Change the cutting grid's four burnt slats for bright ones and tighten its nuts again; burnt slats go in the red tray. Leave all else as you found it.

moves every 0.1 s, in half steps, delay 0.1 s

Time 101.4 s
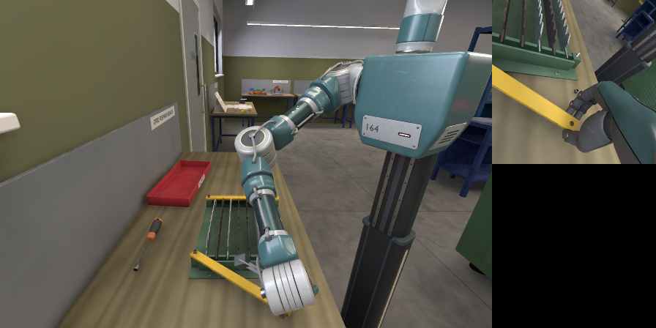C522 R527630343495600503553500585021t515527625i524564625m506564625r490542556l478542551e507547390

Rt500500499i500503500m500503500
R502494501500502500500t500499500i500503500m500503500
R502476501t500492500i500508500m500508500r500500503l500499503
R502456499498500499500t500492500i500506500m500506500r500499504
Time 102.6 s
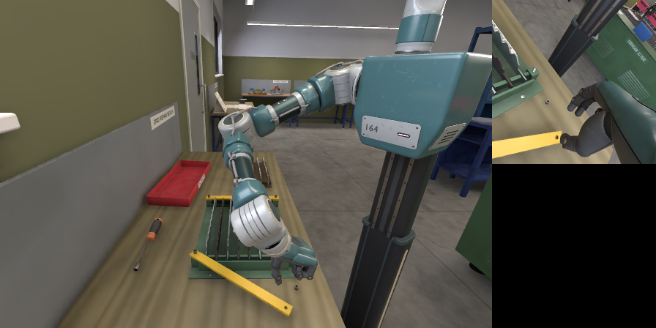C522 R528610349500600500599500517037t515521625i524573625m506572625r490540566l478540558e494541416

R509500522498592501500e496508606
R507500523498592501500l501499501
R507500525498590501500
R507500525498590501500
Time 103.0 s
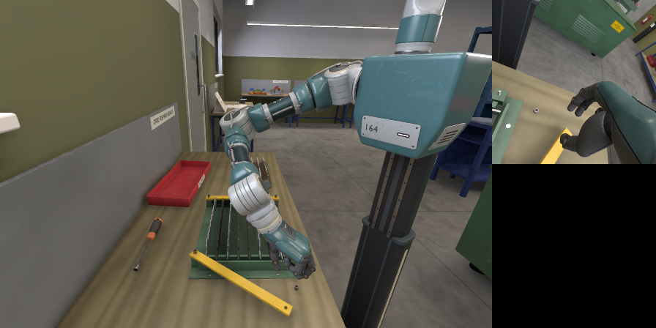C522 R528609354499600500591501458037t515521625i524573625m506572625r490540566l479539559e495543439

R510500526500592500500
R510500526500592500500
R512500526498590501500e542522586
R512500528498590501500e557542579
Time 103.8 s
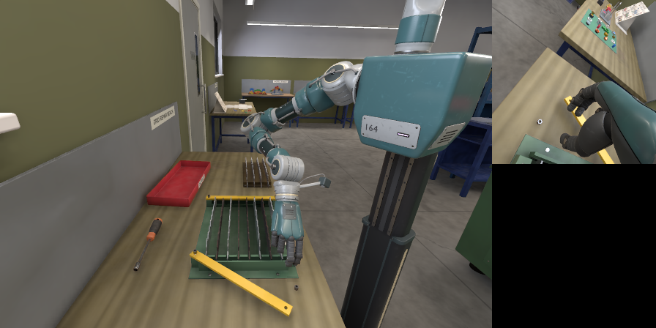C522 R531609367500600500469500405037t515521625i524573625m506572625r490540566l479539560e514555470

R509500537501594502500
R508502541501594502500
R509502545501592504500
R510502549501590504500e566556484
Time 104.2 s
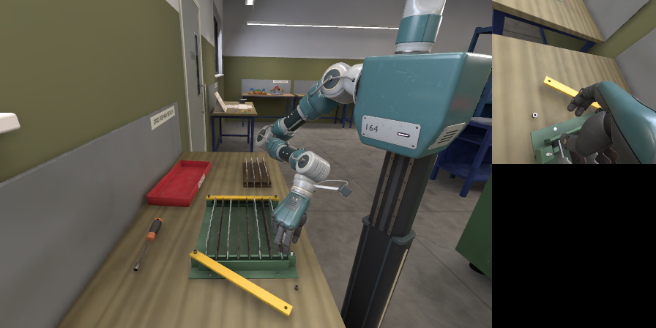C522 R532609376500600499420500440037t515521625i524573625m506572625r490540566l479539560e530568471

R512502547502578501500e556546483
R511504538502562501500e546534486
R507504523502536501500
hold
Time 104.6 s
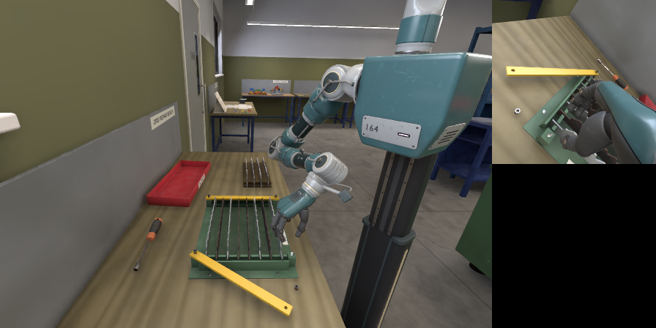C522 R533609384500600499402499481037t515521625i524573625m506572625r490540566l479539560e539575469

R502502499502502499500
hold
R502500499
B498496500
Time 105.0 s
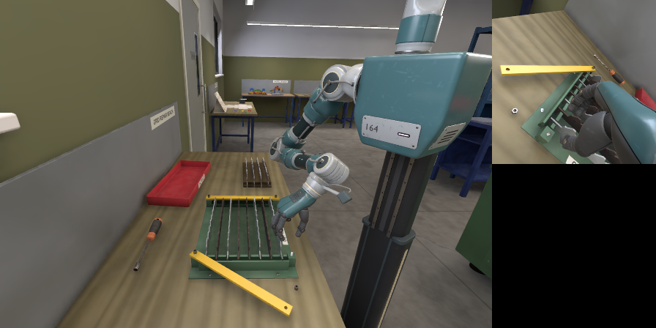C522 R533609384500600500402500482037t515521625i524573625m506572625r490540566l479539560e539575469

B493489500
B488481501
B484473501
B480466501
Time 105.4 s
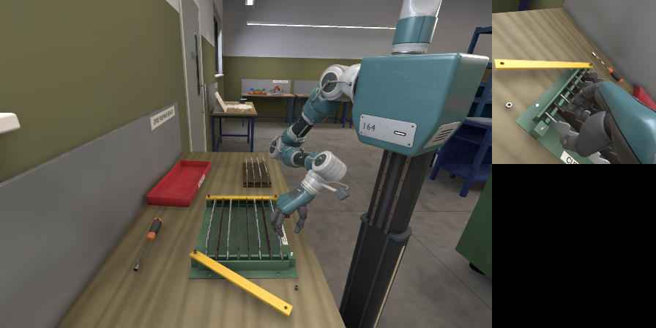C522 R534609392500600500402500482037t515521625i524573625m506572625r490540566l479539560e539575477

B477461500
B474457501
B472453501
B470451501
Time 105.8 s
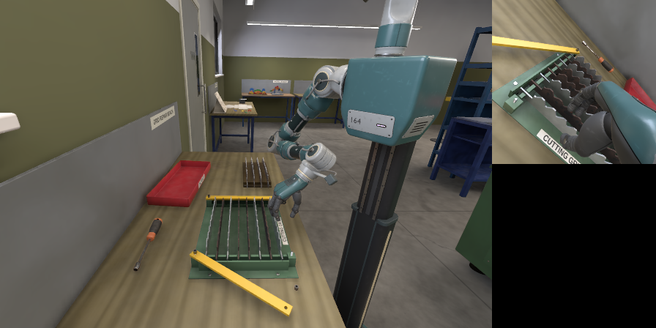C522 R534609414500600500402500481037t515521625i524573625m506572625r490540566l479539560e540575499

B470450501
B470450502
B471451502
B472454501
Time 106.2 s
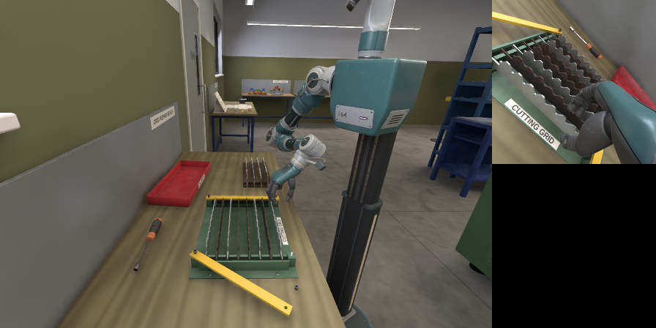C522 R535609439500600500402500481037t515521625i524573625m506572625r490540566l479539560e540575524

B474457501
B477462501
B481468501
B485475500
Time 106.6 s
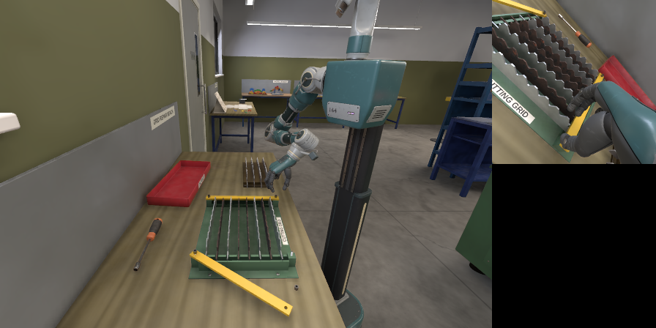C522 R535609459500600500402500481037t515521625i524573625m506572625r490540566l479539560e540575543

B489482500
B493489500
hold
hold
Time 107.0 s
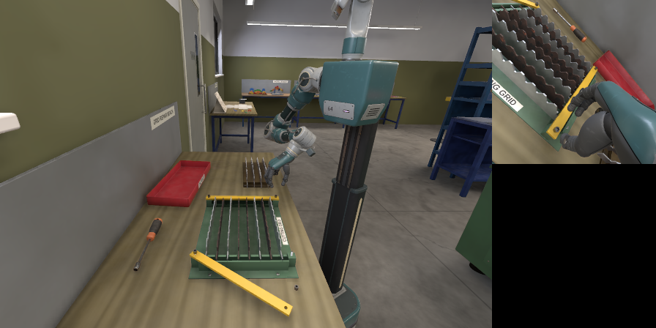C522 R535609465500600500402500481037t515521625i524573625m506572625r490540566l479539560e540575549

hold
hold
hold
hold
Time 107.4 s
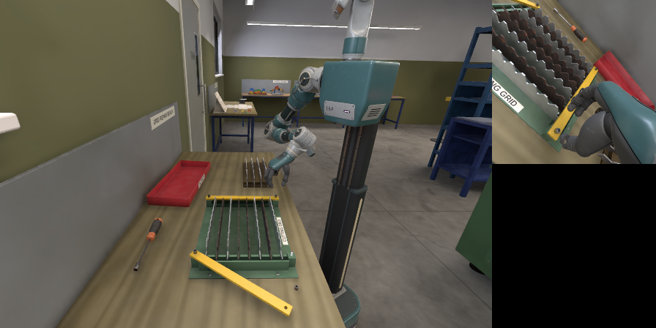C522 R535609464500600500402500481037t515521625i524573625m506572625r490540566l479539560e540575549

hold
hold
R506514505500464500500t500502500i500498500m501499500
R509528510502434499500t500506500i500495500m501495500
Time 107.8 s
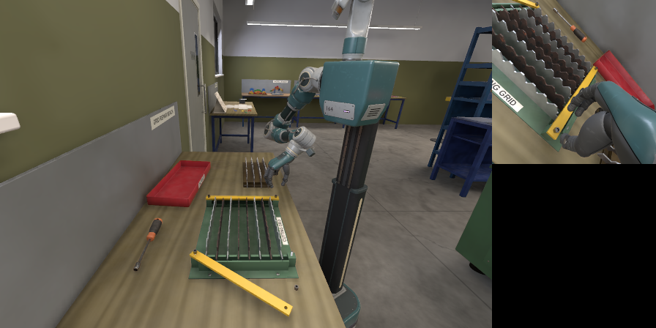C522 R535610465500600500404500471036t515521625i524572625m506572625r490540566l479539560e538572552

R508534512502448499500i500495500m500495500
R506534505499476498500t500506500i500494500m500495500
R504522499t500503499i499498500m500499500
R503508497t501513496i499493498m500494498r500500498l500500498
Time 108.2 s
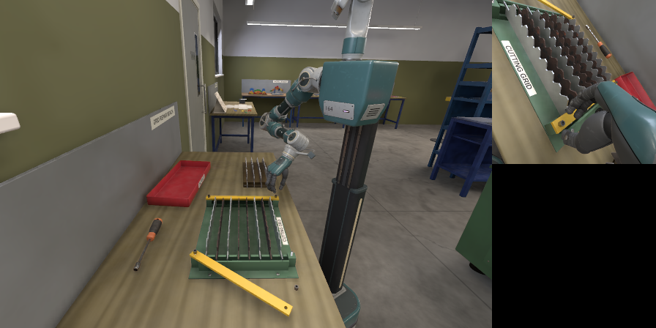C522 R536617466500600500414500448022t515529624i524566625m506567625r490540566l479539560e535565559

Rt500503499i500498499m500498499r500499500l500500499
Rt500509498i500495499m500495499r500500498l500500499
Rt501513496i499493498m499494498r500500497l500500498
Rt499494502i500503501m500502501r500500501l500500501
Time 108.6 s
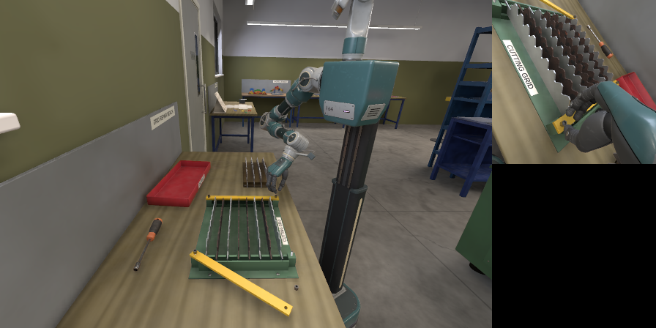C522 R536617466500600500414500448005t516540621i523559624m506561623r490540564l479539558e535565560

R501498498m500504502
Rr500500502
R501500498
hold
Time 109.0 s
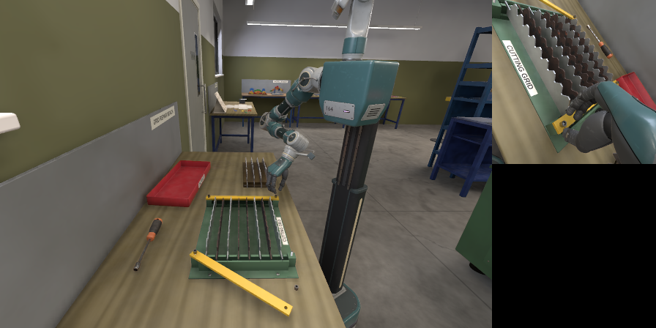C522 R536617466500600500414500448020t515529625i524565625m506565625r490540566l479539559e535565559

hold
hold
R499512498
R497524497
R499526496
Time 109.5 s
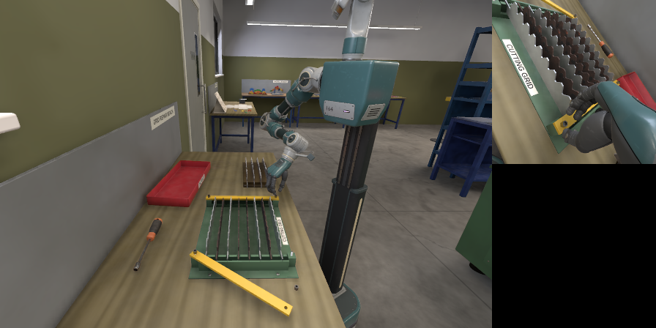C522 R535620466500600500414500448021t515529625i524565625m506565625r490540566l479539559e535565559

R501522498e498498499
R502512499
hold
hold
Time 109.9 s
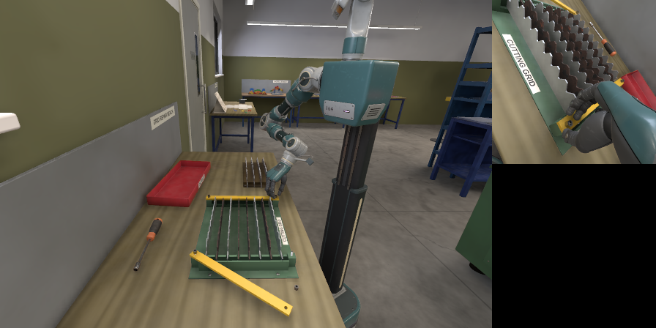C522 R535622466500600500414500448021t515529625i524565625m506565625r490540566l479539559e535565559

hold
R504500499t500506500i500495500m500495500
R502502499501498502500
R502502499t500506500i500495500m500495500
R502502499500498500500t500506500i500495500m500495500
R504500499500498500500t500505500i500495500m500495500
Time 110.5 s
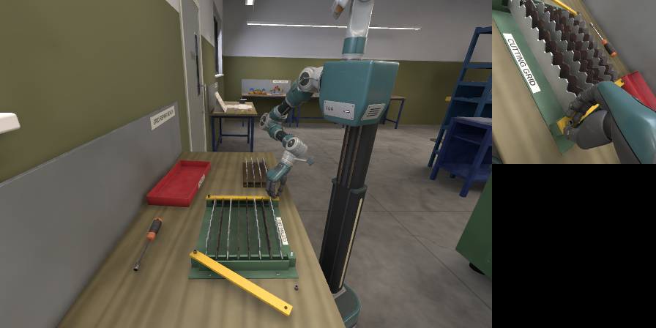C522 R535623466500600500415500447008t515536625i524559625m506558626r490540566l479539559e535565559

Rt500502500i500495500m500495500
R502500499500496500500t500500499i500495500m500494500
R501500498500490500500t500505499i500499500m500499500
R501500498500466500500t501511497i499498499m500498498r500500499l500500499
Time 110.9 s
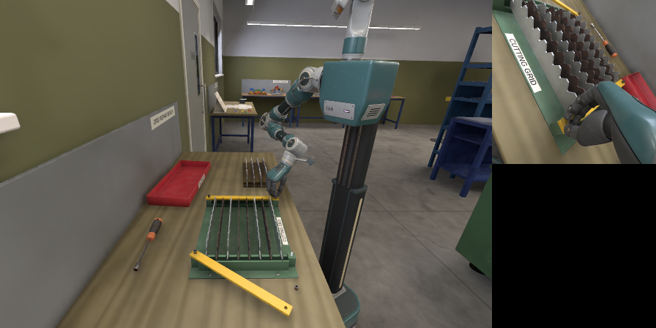C522 R535623466500600500416500445003t515536625i524555626m506554626r490540566l479539559e534564560

R502500499502436499500t501516495i499496498m500496497r500500497l501500497
R501500498502414499500t501517494i498493497m500494496
R501500498499404498500r500500497l501501497
R501500498499402496500m499493496r500500497e435418505
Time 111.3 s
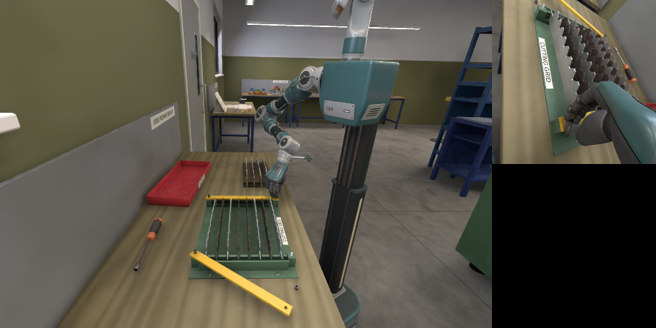C522 R536623466499600501462500407000t515539625i523554625m506554625r490540563l479539556e524550565

R501500496499408498500m499493497r500500497l500500498
R503498495500416500500r500500497l500500498
R503498495500422500500
R503498495499428498500m500495498r500501497l500501498
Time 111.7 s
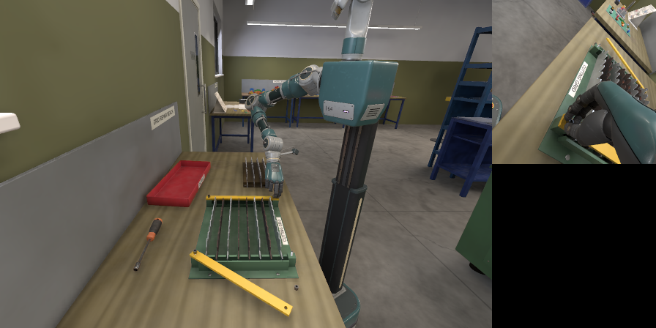C522 R536623466499600500519501402000t515539625i523554625m506553625r490540559l479540554e511538559

R503498495499430498500
R503498495502428499500
R503498497502426499500t500516494m500496498r499501499l500501499
R505500496502418499500
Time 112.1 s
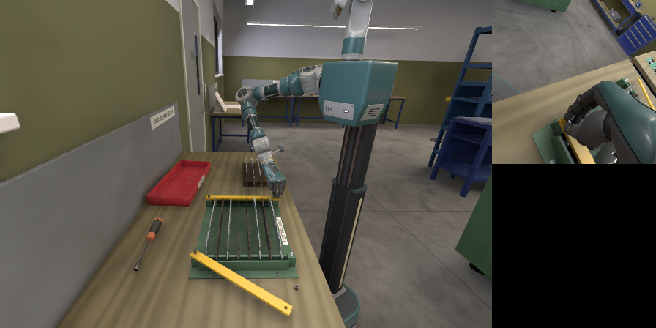C522 R536623466500600500571500430000t515539625i523554625m506552625r490541557l478541552e500530547

R505500496502404499500
R507498496502396499500r500502499e469506411
R507498496502394499500e471502402
R508500498504394499500e478506398
